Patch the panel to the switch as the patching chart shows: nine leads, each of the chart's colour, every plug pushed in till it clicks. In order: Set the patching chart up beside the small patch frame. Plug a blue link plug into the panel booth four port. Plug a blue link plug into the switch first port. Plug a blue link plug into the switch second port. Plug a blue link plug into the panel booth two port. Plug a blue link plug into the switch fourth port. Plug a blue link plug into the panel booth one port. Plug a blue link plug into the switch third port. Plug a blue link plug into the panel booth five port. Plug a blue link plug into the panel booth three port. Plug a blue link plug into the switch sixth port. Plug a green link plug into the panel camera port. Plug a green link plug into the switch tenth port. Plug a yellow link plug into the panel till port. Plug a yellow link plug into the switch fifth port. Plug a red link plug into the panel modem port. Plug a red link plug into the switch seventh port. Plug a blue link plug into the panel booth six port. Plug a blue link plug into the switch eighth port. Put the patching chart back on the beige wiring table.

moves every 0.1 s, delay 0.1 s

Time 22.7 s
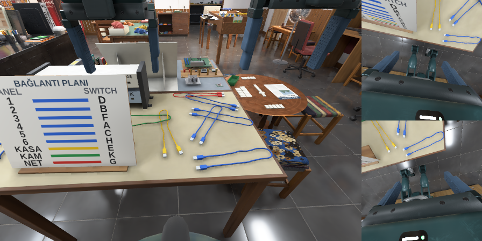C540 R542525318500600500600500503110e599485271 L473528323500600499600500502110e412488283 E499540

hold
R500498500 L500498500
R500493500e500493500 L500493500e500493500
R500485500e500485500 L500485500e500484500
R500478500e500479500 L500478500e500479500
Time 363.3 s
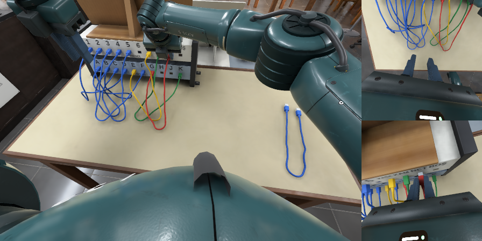C553 R488578387508581558599500486013e540529305 L440552341506598517595500468030e380512284 E508552

hold
R501499506
R501499509
R501499511
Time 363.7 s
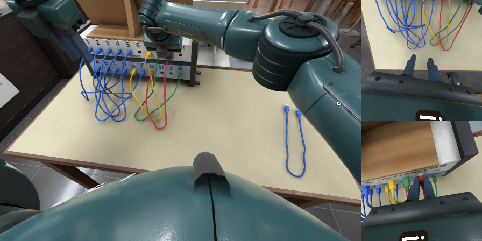C553 R489578388508582557599500486013e539529305 L440552341506598517595500468030e380512284 E508552

R502500512
R502499511
hold
R501499509
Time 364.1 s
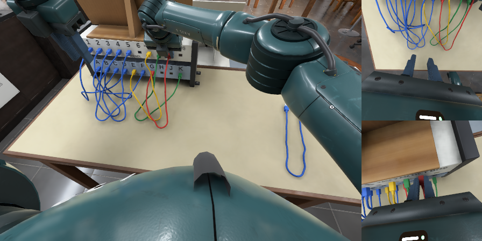C552 R489578390508582557599500486013e537530305 L440552341506598517595500468030e380512285 E508552

hold
R501500505
R500500502
R500500500
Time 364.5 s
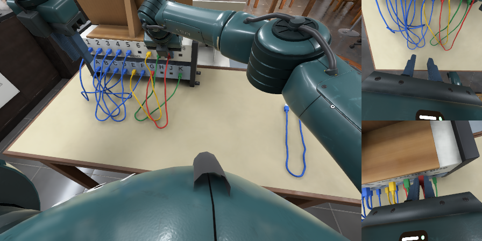C553 R489578389508582557599500486013e537530305 L440552341506598517595500468030e380512284 E508552

R500500499
hold
R500499501
hold
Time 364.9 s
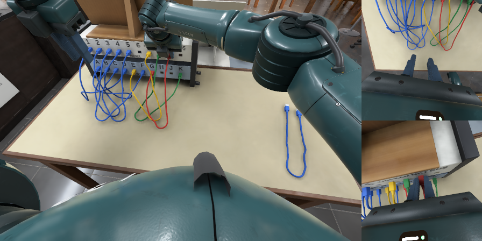C553 R489578389508581559599501486013e539530305 L440552340506598517595500468030e380512284 E508552

hold
hold
R500499501501500500510
R500499501501500500506
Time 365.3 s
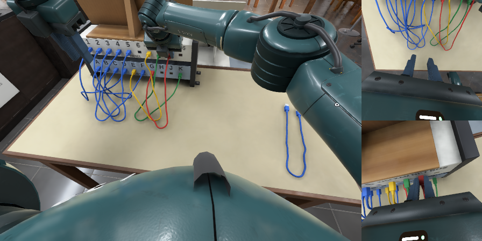C553 R489578389508581558599501486013e539530305 L440552340506598517595500468030e380512284 E508552

R500500500500500500500
hold
R499497496500500500503
R498489491
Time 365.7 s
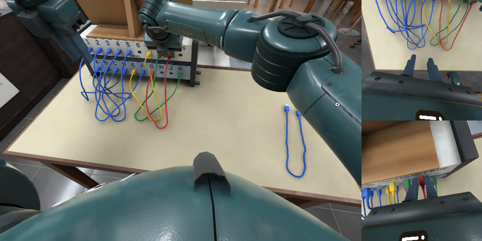C553 R489578389508581559599501486019e539529305 L440552340506598517595500468030e380512284 E508552

R498481484500500500504
R497475477
R496477474
R496483474
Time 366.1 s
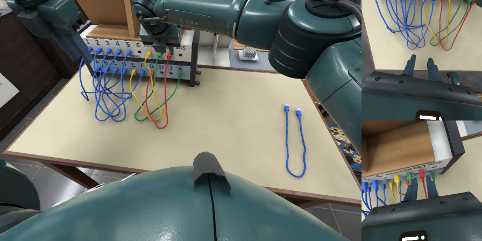C553 R488571383508580559599501486023e544524305 L440552340506598517595500468030e380512284 E508552

R497492478
R498497485
R499499492
hold
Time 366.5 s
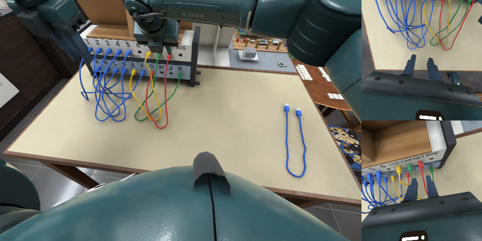C553 R486566374508580559599501486023e548519305 L440552341506598517595500468030e380512284 E508552

R500500499
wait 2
B501498500
B502494500
B503487500
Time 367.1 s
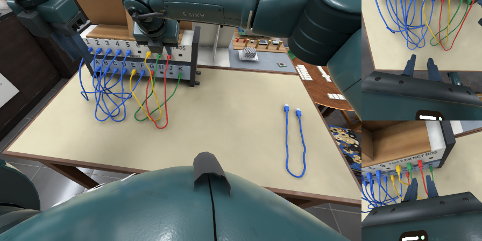C553 R487566373508580559599500486023e549518305 L440552341506598517595499468030e380512284 E508552

B505480500
B507474500
B509470500
B509467500
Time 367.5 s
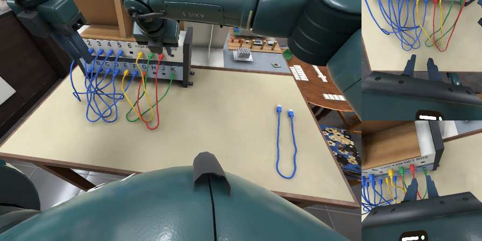C553 R486566373508580559599501486023e547518305 L440552341506598517595499468030e379512284 E508552

B510465500
B510465500
B510466500
B509468500
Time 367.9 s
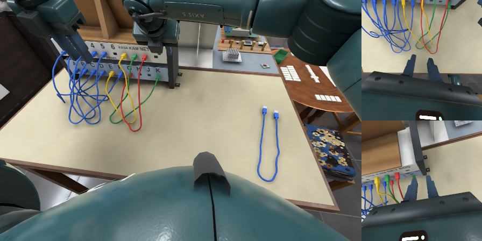C553 R486566373508580559599501486023e547518305 L440552340506598517595500468030e378512284 E508552

B508471500
B506476500
B505482500
L499500500 B503489500
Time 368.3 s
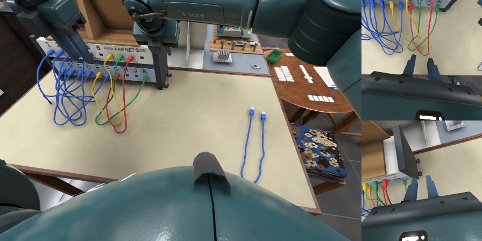C553 R486566373508580559599501486023e548518305 L440552340506598517595500468030e380512284 E508552

hold
hold
hold
hold
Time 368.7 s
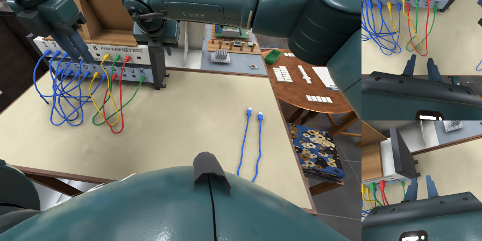C553 R486566373508580559599501486023e549518305 L440552341506598517595500468030e381512284 E508552

hold
R511499493499499500503
R523497485497499500506 L502501500
R535495478495499500500 L514504500501500500500
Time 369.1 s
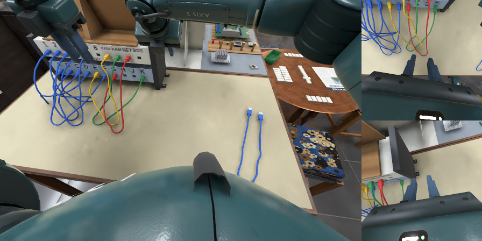C553 R490566371508581558599500487029e551518305 L440552341506598517595499468030e381512284 E508552

R541495473494498501500 L527509500502500500497
R545495471493498501500 L540514500502501500500
R546495470493498501500 L549516500502501499500e525486525
R546494470493498500500 L553518501503501499500e530485527
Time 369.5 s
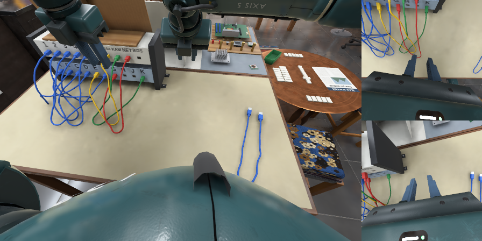C553 R504563362505585553599500489029e571514303 L450556341506598519595500467027e385510289 E508552

R546494470493498500500 L554518501503501499500e533487528
R545494470493498500500 L554518500503501498500e537489528
R546495470493498500500 L554518500503501498500
R546495470493498500500 L554519500503501498500
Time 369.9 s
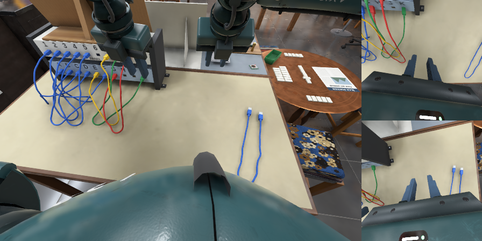C553 R525560348503590544600500493029e591512295 L475564341508597523594500466027e399504301 E508552

R545494470493498501500 L554518500503501498500
R545494470493498501500 L553518501503501498500e549498522
R546494470493498500500 L554518500503500499500
R546494470493498500500 L553518500503500499500
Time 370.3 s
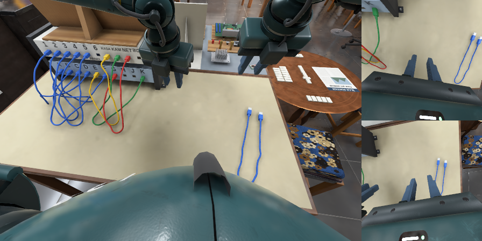C553 R545558335501593536600500496029e609514283 L498573340509596526594500465027e418502312 E508552

R545494470493498500500 L553517501504501498500
R545494470493498500500 L553517501504501498500
R546494470493498500500 L553518500503501498500e552511507
R546494470493498500500 L553518500503501499500e552511503
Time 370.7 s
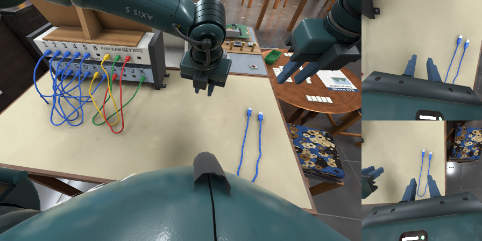C553 R564555323500596528600500499029e623517267 L520580340511594531594500465027e440505318 E508552

R545494471494498500500 L553518501503501499500e552514500
R539494474495498500500 L553518501503501498500e551517497
R533495478495498500500 L553518502503501498500
R523497485496499500500 L552518502504501498500
